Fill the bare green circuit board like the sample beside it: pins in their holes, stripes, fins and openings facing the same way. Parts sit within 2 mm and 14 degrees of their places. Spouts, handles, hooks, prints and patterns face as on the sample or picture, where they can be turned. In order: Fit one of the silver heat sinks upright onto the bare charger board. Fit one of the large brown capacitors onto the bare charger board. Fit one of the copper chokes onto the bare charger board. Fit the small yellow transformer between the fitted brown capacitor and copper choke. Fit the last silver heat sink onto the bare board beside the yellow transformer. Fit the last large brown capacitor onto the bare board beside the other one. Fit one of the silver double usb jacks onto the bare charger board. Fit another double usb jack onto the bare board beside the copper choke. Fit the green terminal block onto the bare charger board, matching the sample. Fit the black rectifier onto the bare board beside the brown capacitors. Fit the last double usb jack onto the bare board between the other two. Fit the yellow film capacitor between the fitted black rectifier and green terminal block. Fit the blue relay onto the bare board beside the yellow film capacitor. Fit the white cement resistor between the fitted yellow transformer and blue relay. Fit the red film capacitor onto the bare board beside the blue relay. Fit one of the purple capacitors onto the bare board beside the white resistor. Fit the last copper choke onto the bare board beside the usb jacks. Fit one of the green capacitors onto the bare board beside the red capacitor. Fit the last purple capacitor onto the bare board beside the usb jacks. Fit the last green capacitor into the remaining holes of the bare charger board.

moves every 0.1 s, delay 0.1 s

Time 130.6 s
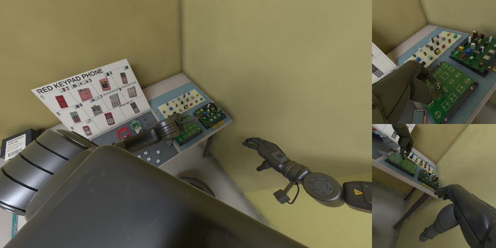C558 R568630291488595527463470588096t515488623i521606624m504606625r487607622l472604602e628532231 L493642333533594509525500403005t515467625i516440625m507455563r490457556l478458551e411618280 E526557

L495501494505488486500
L496501494505488485500
L496501494506489486500
L496501494507489487500
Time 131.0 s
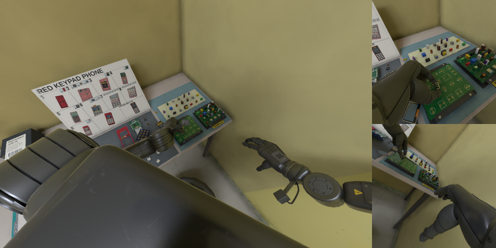C558 R568630291488595528463470588096t515488623i521606624m504606625r487607622l472604602e628532231 L492642331548585521540500408005t515467625i516440625m507455563r490457556l478458551e407619270 E526557

L496501494507489487500
L497502494506490489500
L498503496504493492500e500499481
L499504498503496495500
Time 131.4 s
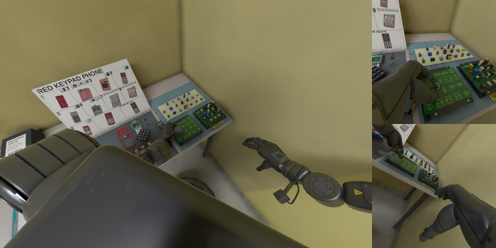C558 R568630291488595528463470588096t515488623i521606624m504606625r487607622l472604602e628532232 L491642329558572538554500416005t515467625i516440625m507455563r490457556l478458551e406618255 E526557

L499504500
L500503501
L500502501
hold
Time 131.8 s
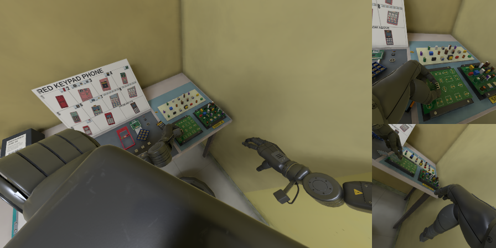C558 R568630291488595528463470588096t515488623i521606624m504606625r487607622l472604602e628532232 L490644329559570540556500417005t515467625i516440625m507455563r490457556l478458551e406618253 E526557

hold
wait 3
L500500502
hold
L500500501
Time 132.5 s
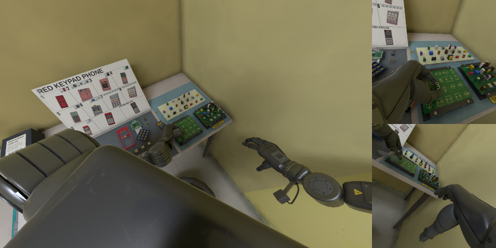C558 R568630291488595528463470588096t515488623i521606624m504606625r487607622l472604602e628532232 L490644329559570540555500417005t515467625i516440625m507455563r490457556l478458551e406618253 E526557

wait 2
L500501500499499500500
L499502500499498500500
L499502500
L499503500
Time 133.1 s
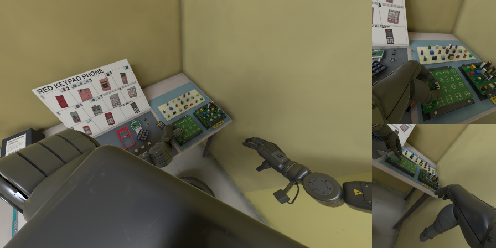C558 R568630291488595528463470588096t515488623i521606624m504606625r487607622l472604602e628532232 L490645329558571540557500418005t515467625i516440625m507455563r490457556l478458551e407619253 E526557

L500503501
L500503501
L500502501
hold
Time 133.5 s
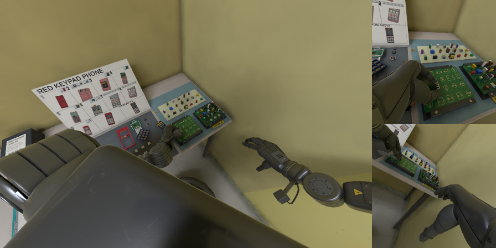C558 R568630291488595528463470588096t515488623i521606624m504606625r487607622l472604602e628532232 L490646329558571540557500418005t515467625i516440625m507455563r490457556l478458551e407619252 E526557

hold
L500499501t501491497i501508498
L500498501t500497499i500503499
Lt500501500i500499500
Lt500501500
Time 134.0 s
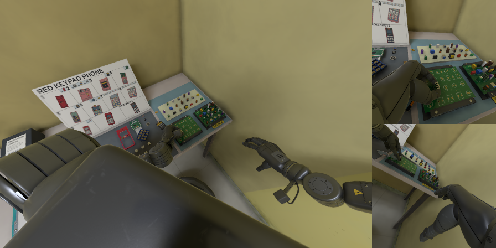C558 R568630291488595528463470588096t515488623i521606624m504606625r487607622l472604602e628532232 L490646329558571540557500418005t515467624i516439626m507455563r490457556l478458551e407619252 E526557

L500498501t500502500i500499500
L500497501t500502500i500498500
L500494500t500506500i499495500m500500502r500501501l500501501
L500491501i499494500r500501502
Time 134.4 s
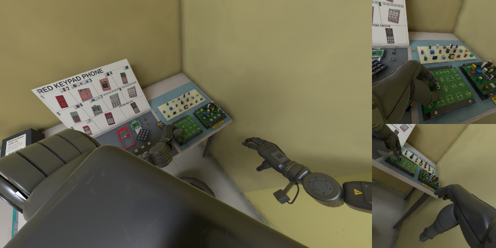C558 R568630291488595528463470588096t515488623i521606624m504606625r487607622l472604602e628532232 L490645329558571540557500418009t515470625i516437626m507455563r490457556l478458551e407619252 E526557

L500488504499502501500m500501507r500502506l500501504
L501485511498504502500m500501504r500501504e496499522
L502488526496510506500m500501506l501501506e493497543
L502494541494516511500m500500505r500502503l501500503e491491561
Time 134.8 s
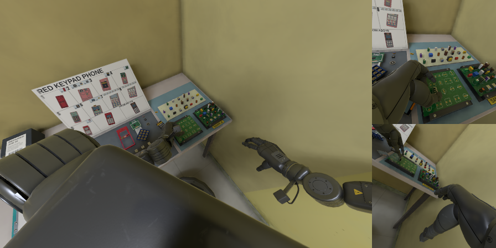C558 R568630291488595528463470588096t515488623i521606624m504606625r487607622l472604602e628532232 L490640331558572537554499416016t515475625i515431626m507456568r490459561l478460554e406619257 E526557

L503498553493521515500m500500505r500502503l500500503e492482573
L504498559494524517500r500501503l500500502e496475576
L504497562495525518500e503472571
L504497561497525518500r500499501e510473561
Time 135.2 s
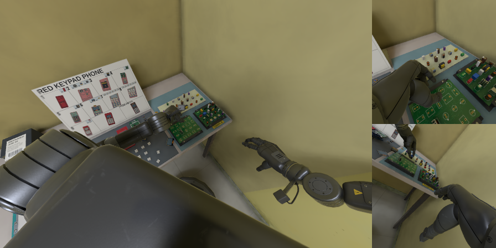C558 R568630291488595527463470588096t515488623i521606624m504606625r487607622l472604602e628532231 L492639354547588511523500403016t515475625i515431626m507457574r490461564l478460559e405609293 E526557

L505496561499525518500r500499501l501501501e518474555
L506498559500525518500r500499501
L506500558502525518500r500500501
L506502555504524517500
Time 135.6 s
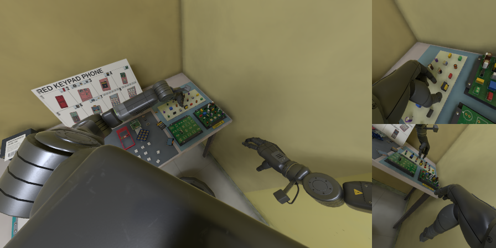C558 R568630291488595527463470588096t515488623i521606624m504606625r487607622l472604602e628532231 L493639377525597497489500401016t515475625i515431626m507457574r490460565l479461560e412601311 E526557

L505506546505520515500
L504510535505516512500
L503511520504510507500
L502508507
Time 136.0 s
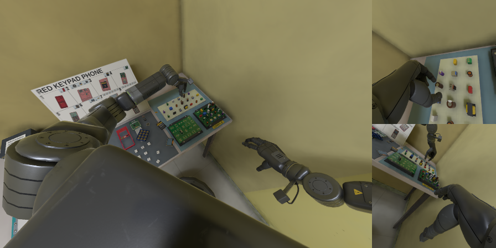C558 R568630290488595527463470588096t515488623i521606624m504606625r487607622l472604602e628532231 L494641399501600499458499409016t515475625i515431626m507457574r490460566l479461560e426594324 E526557

L500504500501501500500
hold
hold
hold
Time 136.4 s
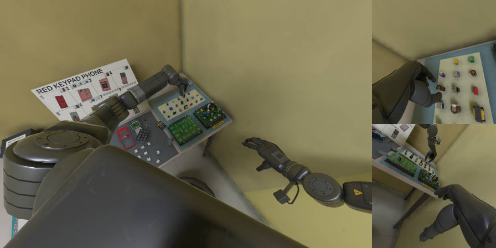C558 R568630290488595527463470588096t515488623i521606624m504606625r487607622l472604602e628532231 L494643400500600500457500410016t515475625i515431626m507457574r490460566l479461560e426595324 E526557

hold
hold
L500498498
hold
L500498498
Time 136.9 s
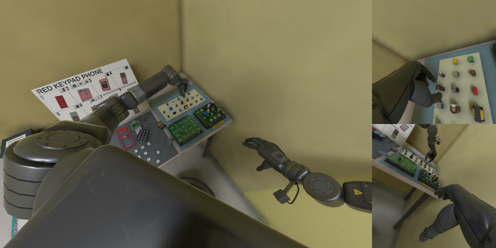C558 R568630291488595527463470588096t515488623i521606624m504606625r487607622l472604602e628532231 L494643400500600500457500410016t515475625i515431626m507457574r490460566l479461560e426595323 E526557

hold
hold
hold
L499505500500501500500t500494500i500506500
L499509500
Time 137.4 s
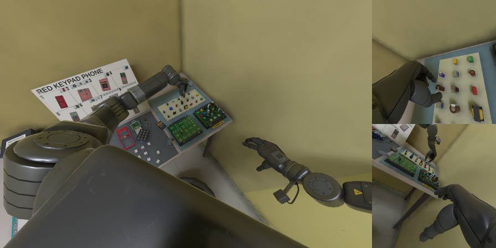C558 R568630291488595527463470588096t515488623i521606624m504606625r487607622l472604602e628532231 L494643400500600500456500410016t515475625i515431626m507457574r490460566l479461560e426595323 E526557

L500508499t500495500i501507500
L500504499t500495500i501507500
L500502499t500495500i501506500
Lt500499499i500503499
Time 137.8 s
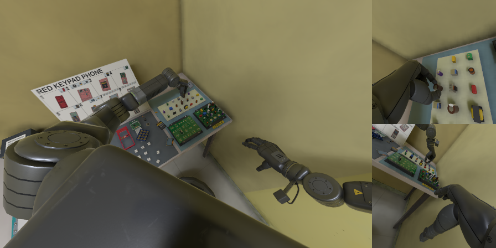C558 R568630291488595527463470588096t515488623i521606624m504606625r487607622l472604602e628532231 L494647400500600500456500410005t515468625i516440626m507457574r490460566l479461560e427596323 E526557

Lt501495498i501506497m500500499r500500499l500500499
Lt501490497i502510496m500500497r500500497l500500497
Lt501488496i502511496l501500497
L500498499m500500497r500500497
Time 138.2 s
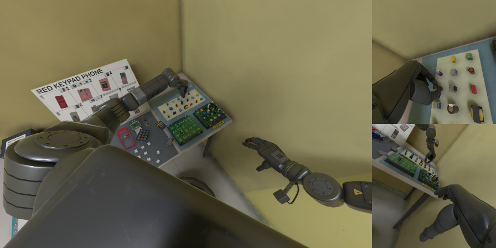C558 R568630290488595527463470588096t515488623i521606624m504606625r487607622l472604602e628532231 L494647400500600500456500410004t515468624i516441625m507456572r490460563l479461558e427596323 E526557

L500494499t501489497m500500497r500500497l501499497
L499488499m500500497r500500497
L499479497m500500497r500500497l500500498
L500473492m500500497r500499497l500500498
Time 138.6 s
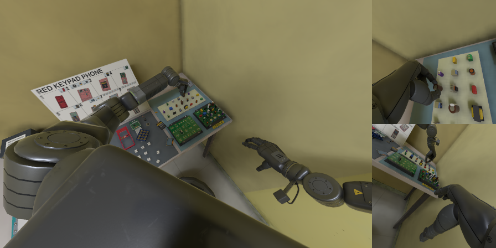C558 R568630290488595527463470588096t515488623i521606624m504606625r487607622l472604602e628532231 L494642399500600500456500410004t515468624i516441625m507456568r491460560l479460555e425595323 E526557

L501478477
L502489460m500500497l500499498
L502496444m500500497r499499498
L502498434e474504482
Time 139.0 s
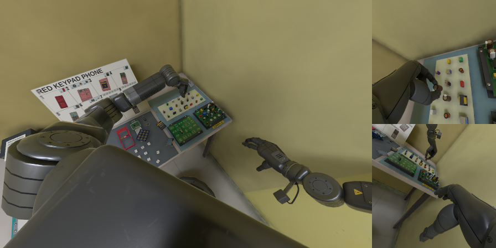C558 R568630290488595527463470588096t515488623i521606624m504606625r487607622l472604602e628532231 L495636387500600500456500410004t515468624i516441625m507456565r491459558l479460552e420595321 E526557

L503501430m500499498r499499499l500499499e477505482
L503505432e483507482
L502510445
L502513460t502489497r500498499l500499499
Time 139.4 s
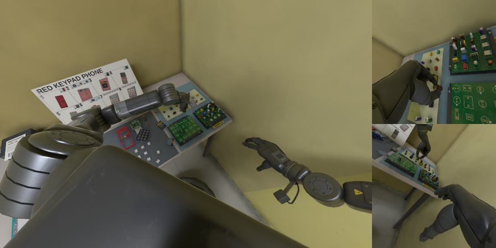C558 R568630291488595527463470588096t515488623i521606624m504606625r487607622l472604602e628532231 L496638358501600501456501410005t515468624i516441625m507455563r490458556l478459551e410597313 E526557

L502512477
L501507492
L500503498
L500501500
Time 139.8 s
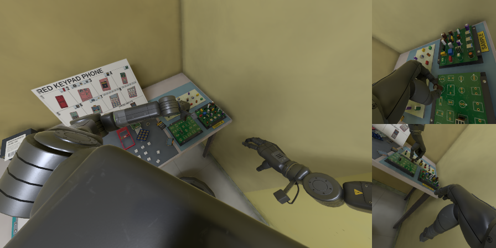C558 R568630291488595527463470588096t515488623i521606624m504606625r487607622l472604602e628532231 L496642350500600500456500410005t515468624i516441625m507455563r490457555l478458551e408600309 E526557

hold
hold
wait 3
L499500501
hold
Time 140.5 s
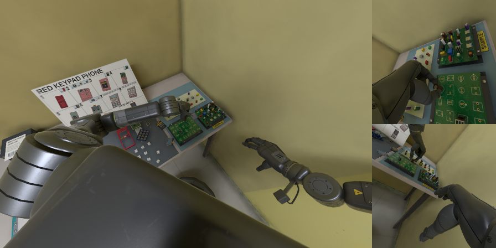C558 R568630291488595527463470588096t515488623i521606624m504606625r487607622l472604602e628532231 L496642350500600500456500410005t515468624i516441625m507455563r490457555l478458551e408600309 E526557

hold
L500499499500499500500
hold
L500499500
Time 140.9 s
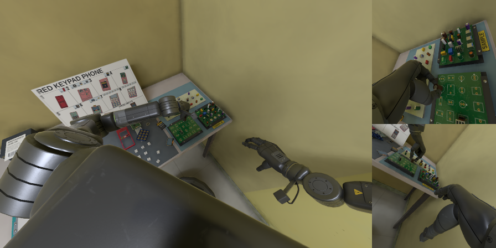C558 R568630291488595527463470588096t515488623i521606624m504606625r487607622l472604602e628532231 L496642350500600500457500410005t515468624i516441625m507455563r490457555l478458551e408600309 E526557

L500500501500501500500
L500501501
L500502500
L500503499
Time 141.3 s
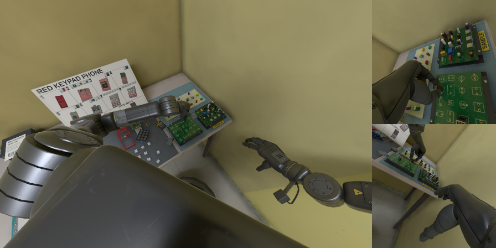C558 R568630291488595527463470588096t515488623i521606624m504606625r487607622l472604602e628532231 L496643350500600500456500410005t515468624i516441625m507455563r490457555l478458551e408600309 E526557

L500504499
L500504500
hold
hold
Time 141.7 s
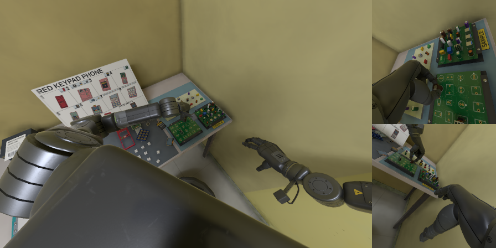C558 R568630291488595527463470588096t515488623i521606624m504606625r487607622l472604602e628532231 L496645350500600500456500410005t515468624i516441625m507455563r490457555l478458551e408601308 E526557

L499499499t501492498i501508498
L499498500t500497499i500503499
L500498500t500501500i500499500
Lt500501500
L500498500t500502500i500499500
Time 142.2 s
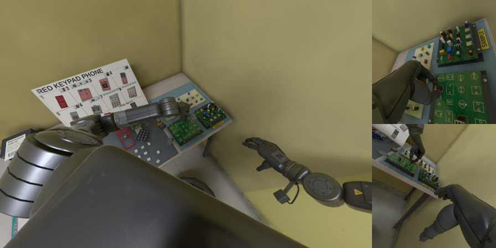C558 R568630291488595527463470588096t515488623i521606624m504606625r487607622l472604602e628532231 L496644350500600500456500410007t515469624i516439625m507455563r490457555l478458551e408601308 E526557

L500496500t500502500i500498500
L500494500t500505500i500494500m500500502r500501501l500501501
L500492500r500501502l501503503
L499490502i499496500m500502507r500502506l501502505
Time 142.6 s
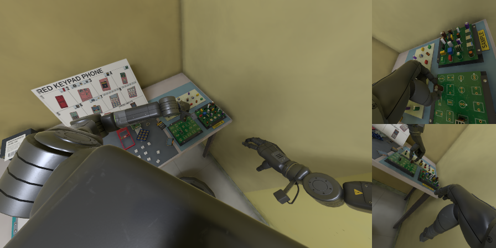C558 R568630291488595527463470588096t515488623i521606624m504606625r487607622l472604602e628532231 L496643350500600500456500410011t515472624i516436625m507455563r490457556l478458551e408600308 E526557

L497489506i499498500m499502508r500501504l501501503
L490492519m499501507r500501507l500499504
L484497535m500500502r500501505l500500503
L478502548m500500502r500501503
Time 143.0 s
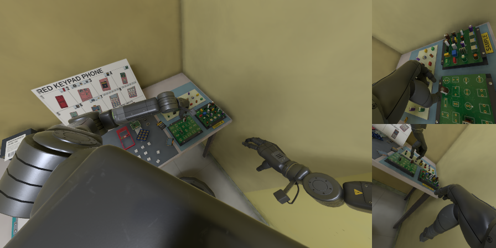C558 R568630291488595527463470588096t515488623i521606624m504606625r487607622l472604602e628532231 L493639356500600500456500410015t515474624i515432626m506457572r490459563l478460557e406597311 E526557

L475505553m500499502r500500502l500500502
L478510545r500500501
L485513531501499500500l501500501
L493511515
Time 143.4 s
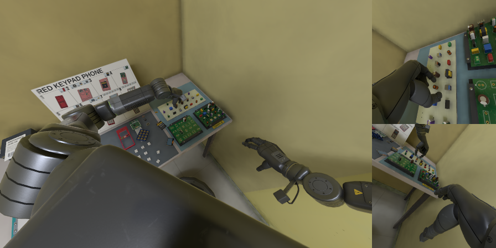C558 R568630291488595527463470588096t515488623i521606624m504606625r487607622l472604602e628532231 L485642375500600499456499410016t515475624i515432625m506457573r490460566l478460559e406593313 E526557

L498507504
Ll500501500
L500500499
hold
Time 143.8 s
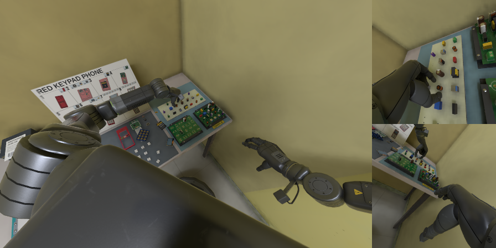C558 R568630291488595527463470588096t515488623i521606624m504606625r487607622l472604602e628532231 L483646379500600500456500410016t515475624i515432625m506457574r490460566l479461559e406594313 E526557

hold
L501504500t500496500i500505500
L501509500
L500508499t500496500i500506500
L500504500t500496500i501506500
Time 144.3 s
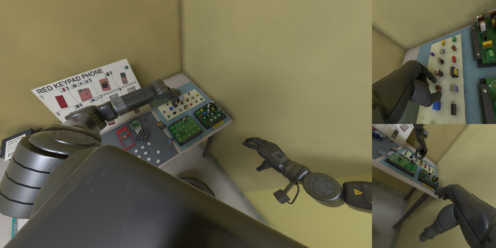C558 R568630291488595527463470588096t515488623i521606624m504606625r487607622l472604602e628532231 L483648379500600500457500410010t515471624i515436626m506457574r490460566l478461559e407595312 E526557

Li501506500
L500500499t500496500i501506500
L500499499t500496500i501506500
Lt500496500i501506500
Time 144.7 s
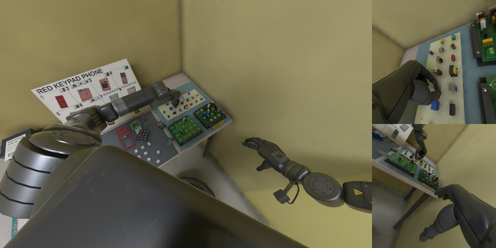C558 R568630291488595527463470588096t515488623i521606624m504606625r487607622l472604602e628532231 L483649379500600500457500410004t515468624i516442626m506456574r490460566l478461559e407596312 E526557

Lt500498499i500504498
Lt500494498i501508497m500500499r500500498l500500499
Lt501489496i502511495m500500497r500500497l501500497
L500498499i502511496r500500497
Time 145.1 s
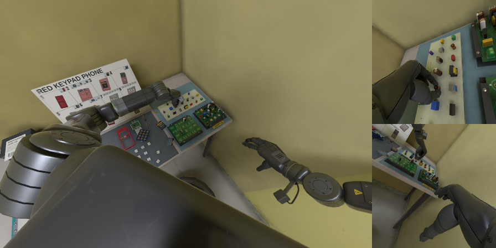C558 R568630291488595527463470588096t515488623i521606624m504606625r487607622l472604602e628532231 L483649379500600500457500410002t515467624i516444626m506456574r490460566l478461559e407596312 E526557

L500494499t501488497i502512496m500500497r500500497l501499497
L500487499t501489497m500500497r500500497e497492504
L501477498m500500497r500500497l501499498
L503469494m500500497r500500497l500500498
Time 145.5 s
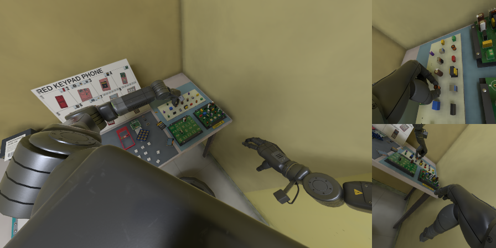C558 R568630291488595527463470588096t515488623i521606624m504606625r487607622l472604602e628532231 L483647379500600500457500410000t515466624i517444626m506456570r490460561l479460555e407594313 E526557

L510473481
L517482467t502489497m500500497r500499497l500500498
L524492453
L530498442m500500497l500499499
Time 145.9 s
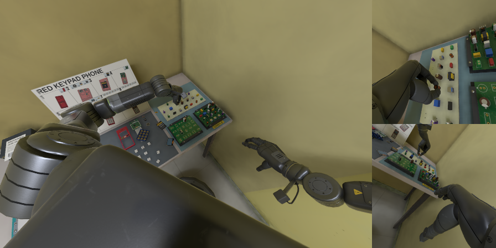C558 R568630291488595527463470588096t515488623i521606624m504606625r487607622l472604602e628532231 L488636369500600501457501410000t515466624i517444626m506456566r490459558l479460552e406594313 E526557

L532505439
L529510444m500499498r499499499l500499499
L523516455
L515518471e512515493
